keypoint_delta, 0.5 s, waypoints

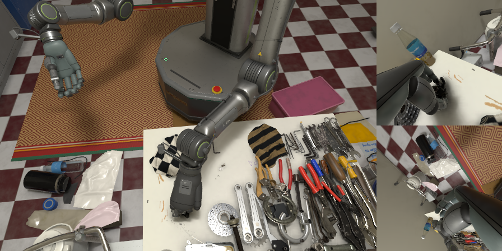R -414 575 491, 35 0 -94, 0 100 0, 18, tips 18 38 148, 25 74 149, 5 73 149, -15 75 145, -33 77 130. L -33 806 193, 0 100 0, 22 0 98, 22, tips 19 -30 147, 18 -85 149, 7 -54 75, -12 -51 67, -26 -49 61. Camera 830, -1 85 52, 100 1 0

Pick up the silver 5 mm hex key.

R500500500i500500500m500500500r500500500l500501500 L501500499505500482491500520t500491499i501511498m500500500r499500499l501500501
